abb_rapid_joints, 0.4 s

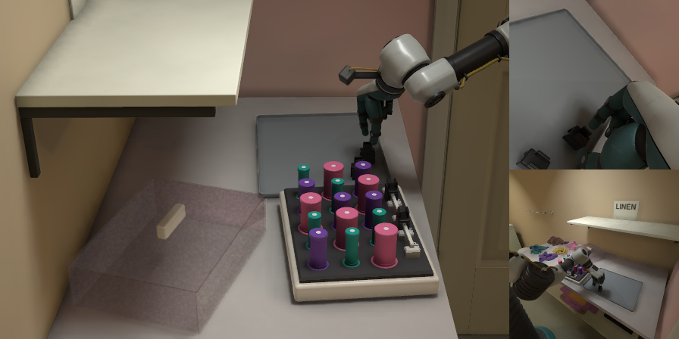R joints -15 47 89 11 -84 109, 268 -610 77, 1 0 -100, -22 -98 0, 14, tips 15 27 124, 15 68 126, 7 44 74, -10 40 66, -21 39 59. Torso joints 435. Base. Camera 1167 652 826, -40 -79 -47, -89 46 -3
MoveAbsJ [-15.1,47.2,88.7,11.0,-83.7,109.1], vmax, fine, tool0;
g_MoveTo 14.0;
Set_thumb [14.9,26.7,124.4];
Set_index [15.5,67.7,125.8];
Set_middle [6.6,43.6,74.1];
Set_ring [-9.9,39.9,65.9];
Set_little [-21.5,38.9,59.5];
Set_torso [435.2];
Set_base [0.0,0.0,0.0];

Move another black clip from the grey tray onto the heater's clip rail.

MoveAbsJ [-13.2,46.8,85.0,11.1,-84.2,110.3], vmax, fine, tool0;
Set_thumb [15.0,26.4,124.4];
Set_index [15.4,67.5,125.8];
Set_middle [6.6,43.2,73.8];
Set_ring [-10.0,39.9,66.1];
Set_little [-20.8,38.7,59.1];
